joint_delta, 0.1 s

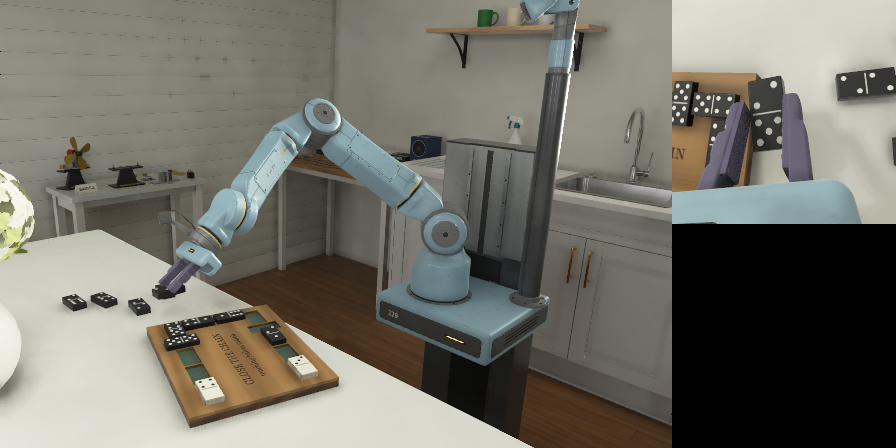R joints 54 50 51 98 61 -17 94, 711 -199 79, 80 -3 -59, -6 -100 -4, 27. Torso joints 517. Base. Camera 1201 719 488, -69 -67 -27, -70 72 3

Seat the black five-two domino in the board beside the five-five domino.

R427474386454494708386498
